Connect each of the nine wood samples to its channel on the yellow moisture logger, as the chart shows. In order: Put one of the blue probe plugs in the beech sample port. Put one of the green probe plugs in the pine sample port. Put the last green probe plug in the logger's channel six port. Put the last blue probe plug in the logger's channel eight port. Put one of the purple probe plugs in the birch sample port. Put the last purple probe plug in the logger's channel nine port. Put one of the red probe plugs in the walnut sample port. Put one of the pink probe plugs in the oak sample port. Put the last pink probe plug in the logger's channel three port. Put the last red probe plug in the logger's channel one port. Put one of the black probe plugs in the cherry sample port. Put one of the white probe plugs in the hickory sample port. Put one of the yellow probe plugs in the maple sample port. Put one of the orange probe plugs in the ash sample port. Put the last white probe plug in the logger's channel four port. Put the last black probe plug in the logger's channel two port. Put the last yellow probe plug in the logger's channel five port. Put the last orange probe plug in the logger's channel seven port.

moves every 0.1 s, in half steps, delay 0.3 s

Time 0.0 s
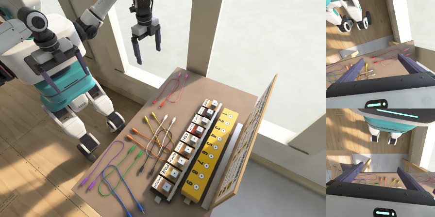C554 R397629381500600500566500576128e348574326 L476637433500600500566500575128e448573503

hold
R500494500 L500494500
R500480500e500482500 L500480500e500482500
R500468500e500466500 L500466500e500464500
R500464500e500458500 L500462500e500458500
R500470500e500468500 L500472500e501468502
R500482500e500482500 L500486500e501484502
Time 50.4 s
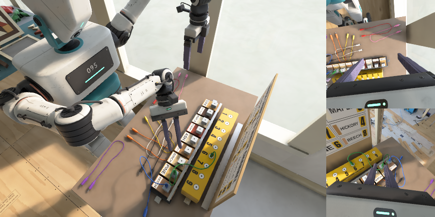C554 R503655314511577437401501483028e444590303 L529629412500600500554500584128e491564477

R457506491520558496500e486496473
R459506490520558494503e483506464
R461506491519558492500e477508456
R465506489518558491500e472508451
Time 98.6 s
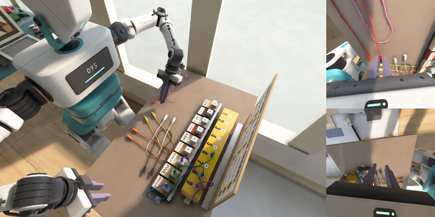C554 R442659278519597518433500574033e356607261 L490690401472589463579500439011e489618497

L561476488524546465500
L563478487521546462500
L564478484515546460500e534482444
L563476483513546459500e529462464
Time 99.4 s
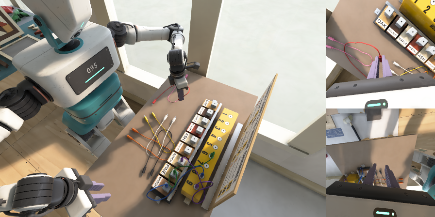C554 R443659278519597518433500574033e356607261 L516677396512599502525499403011e509627467

L562476472494548463500
L562476472490548464500
L561478470488548464500
L560478468484550465500
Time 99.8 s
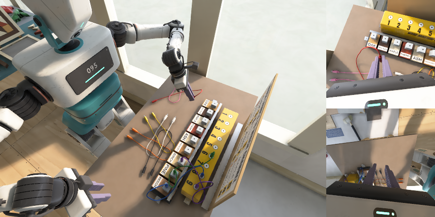C554 R443659278519597518433500574033e356607261 L530672390540591495488499401011e510622468

L557482467480548466500
L552502470473540462500
L543526475471532461500
L524542485477520474500
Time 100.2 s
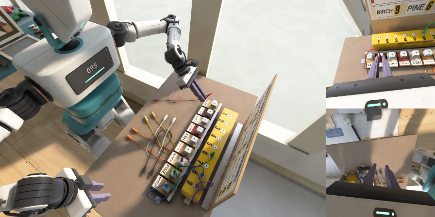C554 R443659278519596518433500574033e356607261 L545666383558574466449500414011e505620479

L508546494486510487500
L501530497493502495500
hold
hold
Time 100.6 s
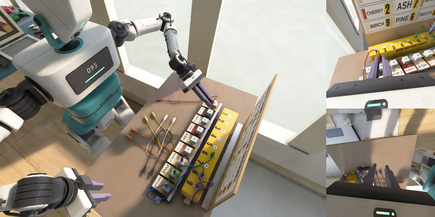C554 R443659278519596518433500574033e356607261 L553671378563554444433500426011e497621489

hold
L505510502
L506520503
L506524503
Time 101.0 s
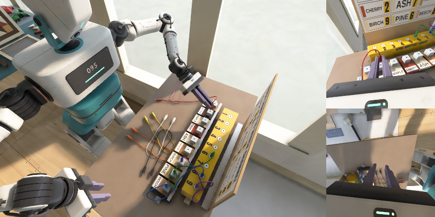C554 R443659278519597518433500574033e356607261 L553674378564550441432500426011e496623489

L504522503
L500520500
L500522500
L500524500
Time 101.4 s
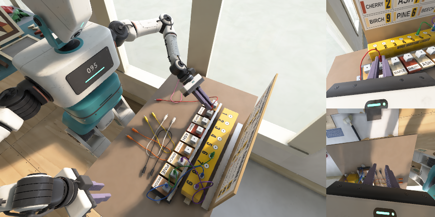C554 R443659278519597518433500574033e356607261 L554678379564550441432500426011e496624489

hold
hold
L500510500
L500500500
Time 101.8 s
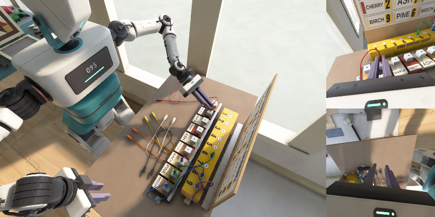C554 R442659278519596518433500574033e356607261 L554678379565548441432500426011e496625489

L502494499506500506500
L502500499506500506500
L500512500505500504500
L498520501
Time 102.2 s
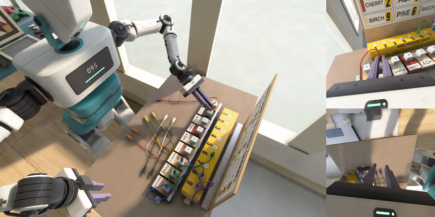C554 R443660278519597518433499574033e356607261 L554679379563550441432500426011e496625489

L499518503
hold
L499510503
hold
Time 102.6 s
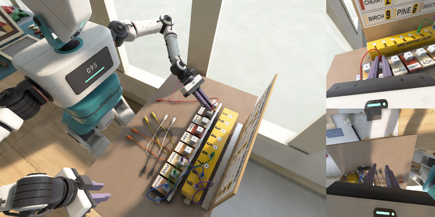C554 R442659278519596518433500574033e356607261 L554680379562553443432500426011e497624488

L499512503
L499518503501500502500
L499524503
L499532503501500502500
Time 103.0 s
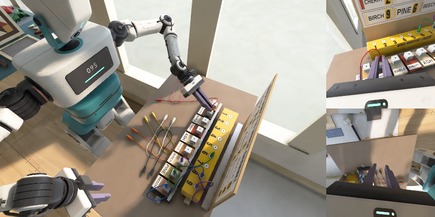C554 R442659278519596518433500574033e356607261 L554680379562553443432500426011e497625488

L499536503501500502500
L499532503
L499528503504500507500
L503530501513498516500
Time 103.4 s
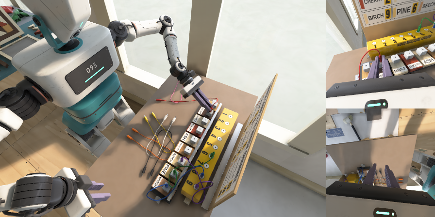C554 R442659278519596518433500574033e356607261 L554682379563551442432500427011e496626488

L505530497518498522500
L504530498515500519500
L504528498507500510500
L502520499502500504500
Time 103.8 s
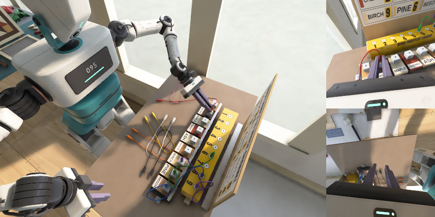C554 R442659278519596518433500574033e356607261 L554682379561555444432500426011e497625488

L502512499501500502500
L500504500500500500500
L500496500497498499500
L500494500497500499500
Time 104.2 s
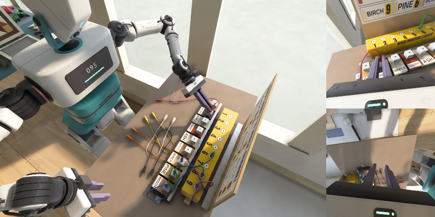C554 R442659278519596518433500574033e356607261 L554682379559559445432500427011e498624487

hold
hold
L500498500
L500502500499500498516
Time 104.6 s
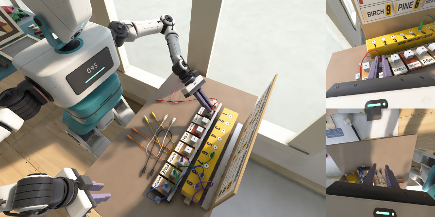C554 R443659278519597518433500574033e356607261 L554682379559558444432499427011e498624487

hold
hold
hold
hold
hold
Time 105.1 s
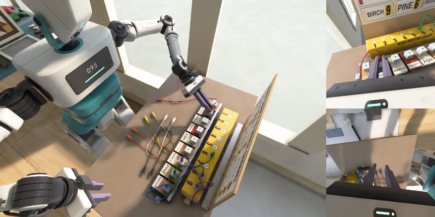C554 R443659278519597518433500574033e356607261 L554682379560558444432499427011e498624487

hold
hold
L488486511
L475468522501498502500
L464448535504496503500
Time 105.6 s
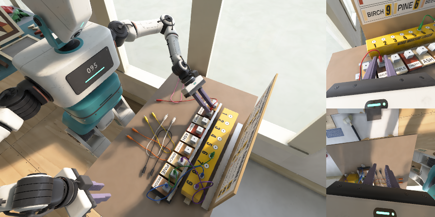C554 R443659278519597518433500574033e356607261 L554682379560558444432499427027e498624487

L459438542506490506500
L470440541514474518500
L483450536519460528500
L488464529519454533500
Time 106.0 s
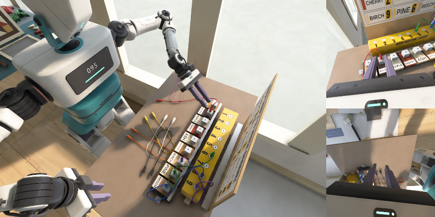C554 R443659278519597518433500574033e356607261 L548674384560560447434500425027e495619492

L488472529517450532500
L489482531513446529500
L488490533509442525500
L488500533504440520500
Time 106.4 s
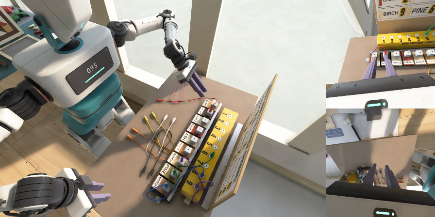C554 R443659278519597518433500574033e356607261 L544664392558576472459499409027e499617487

L489504535502440517500
L487510536500440513500
L486514534498440510500e513488477
L485516535498438510500e511470487
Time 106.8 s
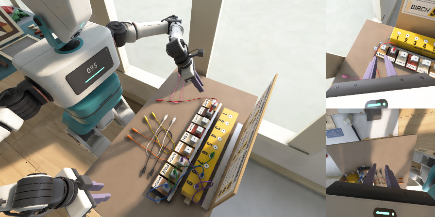C554 R443659278519597518433500574033e356607261 L541662399550587499500499400027e508619474

L485512535497438508503e509464491
L485514533496440509500e505462497
L485514531493440508500e502462504
Re498496501 L485514531493438508500e499470507
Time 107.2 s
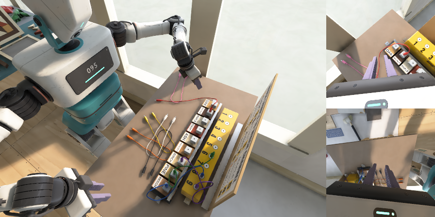C554 R443659278519597518433500574033e356607261 L538665407538591519545499411027e511617469

L483514532492438506500e496488509
L484514529491440505500e494498514
L484514529491440505500
L484512526489440506500
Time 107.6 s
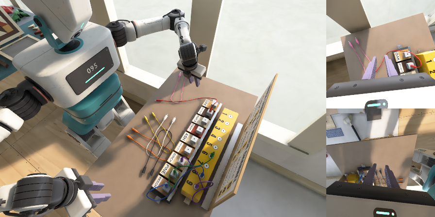C554 R443659278519596518433500574033e356607261 L535668414522594528580499440030e511610469

L485514524488440504500
L486514525489440501500
L486514525488440499500
L487512523487442498500
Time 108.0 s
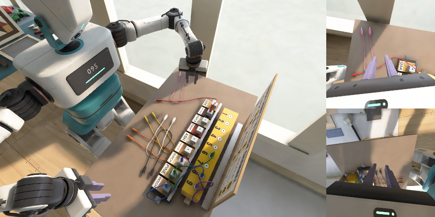C554 R443659278519596518433500574033e356607261 L531671420505596527598500482030e509610474

L489512522487442498500
L491512521486440496500
L489514522488440495500
L492512523489440492500
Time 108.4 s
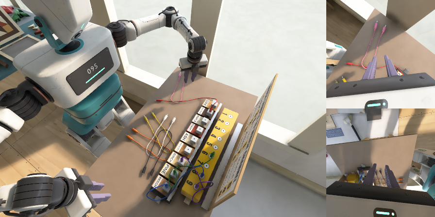C554 R443659278519596518433500574033e356607261 L529674425496598518596499527030e504611482

L492512523488440490500
L493510522490442489500
L494510523492442489500
L495512525492442489500
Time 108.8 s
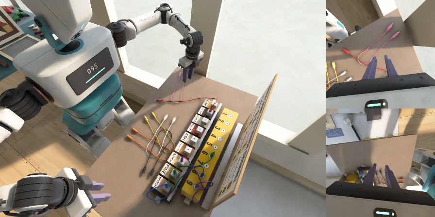C554 R443659278519596518433500574033e356607261 L527677430495600507575499567030e497611491

L495512525493440486503
L495510525494440485500
L495510525497442486500
L496512527499442485500
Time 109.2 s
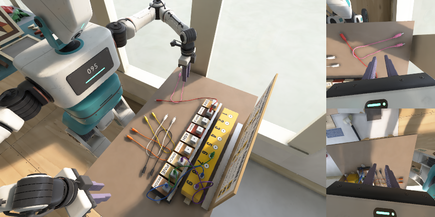C554 R443659278519596518433500574033e356607261 L525679434502600500544499590030e487609500

L497510529501440484500
L495510530502440483500
L495510530503442485500
L494510531506442486500
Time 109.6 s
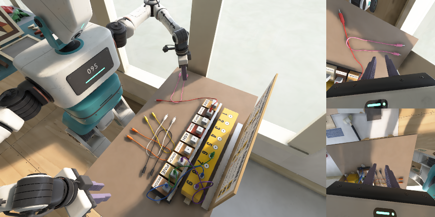C554 R443659278519597518433500574033e356607261 L524682441515599502494499600033e479607505

L493508533508440485500
L492508531509440486500
L492510531511442487500
L490510532512442489500
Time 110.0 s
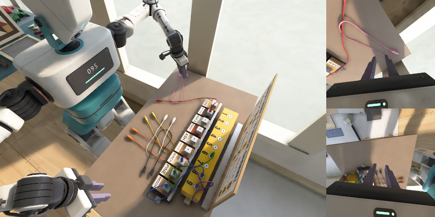C554 R443659278519597518433500574033e356607261 L523683447523597512457499590033e477606506

L488508533513440491500
L488508533514440493500
L487508532514444493500e534512475
L488506524513454495500e528508481
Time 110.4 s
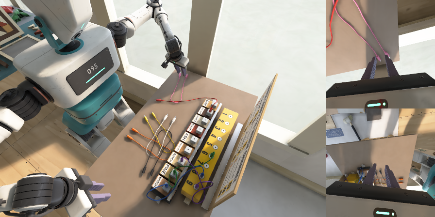C554 R443659278519597518433500574033e356607261 L521686455522592532419500558033e482608503

L491504518510468497500e519506485
L496504509506484499500e511504494
hold
hold
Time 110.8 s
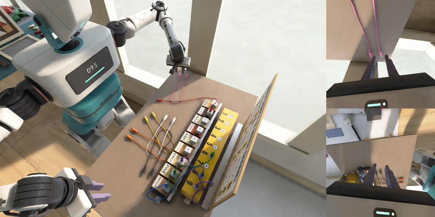C554 R443659278519597518433500574033e356606261 L519687461511587548403500523033e488611499

L500500500500500500500
L500502500
L502512504
L504526507500502500500
L506534506
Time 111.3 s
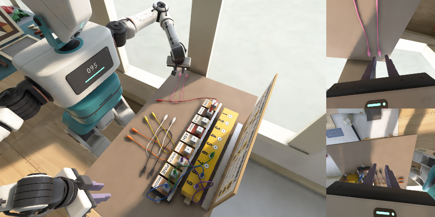C554 R443659278519597518433500574033e356607261 L518687462509586550402500519033e490611498

L505536504
L502532504
L501526502
L500514500
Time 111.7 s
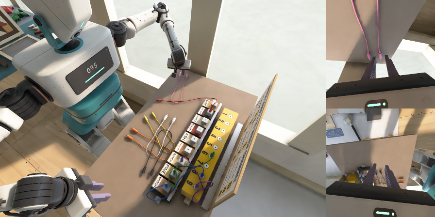C554 R443659278519597518433500574033e356607261 L519693463509586550402499520033e490612497

hold
L500504500498502501500
L500504500498502501467
hold
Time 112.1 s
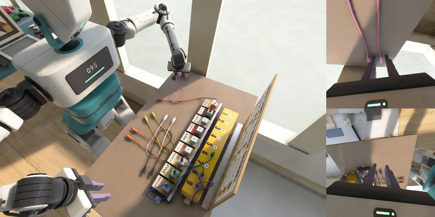C554 R442659278519596518433500574033e356607261 L519697463510586550402500520033e491613496

hold
hold
hold
hold
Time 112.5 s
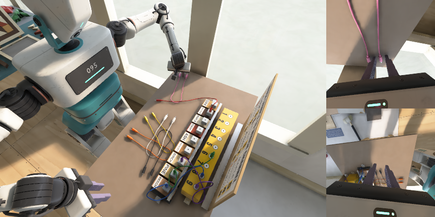C554 R442659278519596518433500574033e356607261 L519697463510586549402500520033e491613497

hold
hold
L496480502
L500456496496498502500
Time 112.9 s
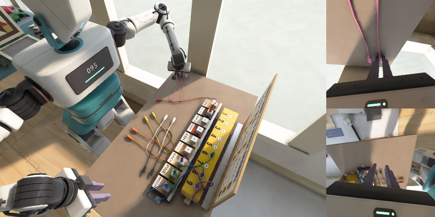C554 R442659278519596518433500574033e356607261 L520697463510587549402500520012e491613497

L515440472483492502500
L527440448469488505500
L540450425455484508500
L545460410445480507500
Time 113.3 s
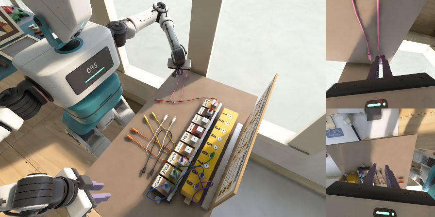C554 R443659278519597518433500574033e356607261 L520691462509588547402500519012e489612498

L549464404441478504500
L551462403440480502500
L553458404441480499500
L556456405439478496500
